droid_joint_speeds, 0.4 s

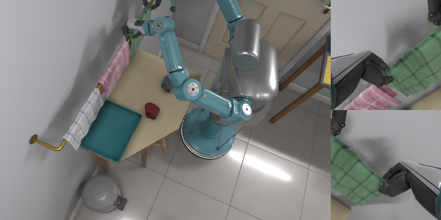R joints 144 35 -100 91 -104 85 -113, 589 -206 1270, 28 -8 -96, 93 -23 29, 14, tips 15 33 124, 21 62 125, 4 61 125. L joints 124 6 -73 60 66 -78 41, 642 -9 1270, 28 -7 -96, -93 23 -29, 13, tips 15 -33 124, 21 -61 126, 4 -61 125. Torso joints 259. Base. Camera 464 761 2213, -3 -41 -91, -99 -14 10

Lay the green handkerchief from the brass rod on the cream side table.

[0.00, 0.00, 0.00, 0.00, 0.00, 0.00, 0.00, 1.00, 0.000, 0.013, 0.001, 0.000, -0.012, 0.001, 0.000, -0.005, 0.002, 0.00, 0.00, 0.00, 0.00, 0.00, 0.00, 0.00, 1.00, 0.000, -0.009, 0.000, 0.000, 0.010, 0.001, 0.000, 0.017, 0.000, 0.000, 0.000, 0.000, 0.000]
